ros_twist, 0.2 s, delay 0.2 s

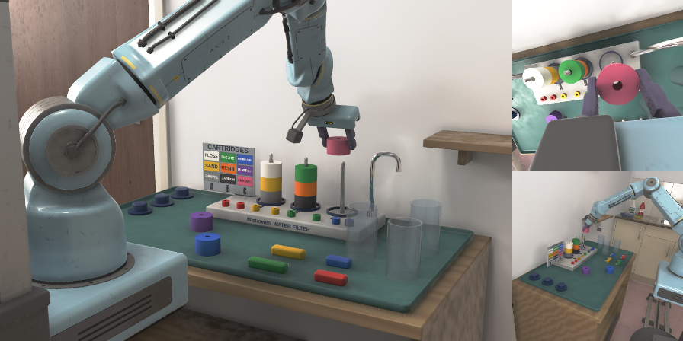R 721 -83 198, 51 0 -86, 0 -100 0, 49. Base. Camera -558 -664 445, 84 50 -22, 51 -86 0

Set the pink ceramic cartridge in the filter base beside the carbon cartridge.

twist: {linear: {x: 0.011, y: -0.001, z: -0.017}, angular: {x: 0.00, y: 0.00, z: 0.00}}
gripper: {position: 0.025}
cmd_vel: {linear: {x: 0.000, y: 0.000}, angular: {z: 0.00}}
